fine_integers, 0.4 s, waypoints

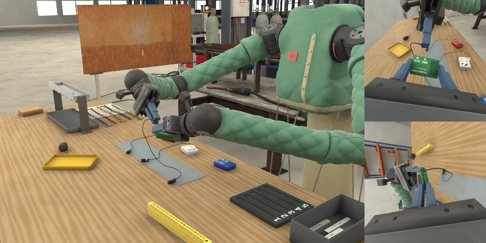R 922 64 1031, 11 88 -46, 27 -47 -84, 7. L 922 129 1005, 11 -91 -39, -95 3 -33, 64. Camera 1443 1082 1369, -50 -81 -29, -85 53 -2
92178,6422,103089,-20525,-2177,-2791,660,92193,12937,100489,13720,-17551,12605,6399

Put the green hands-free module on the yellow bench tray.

92221,7335,102625,-20692,-2459,-2532,0,92229,13025,100499,13719,-17542,12610,5422
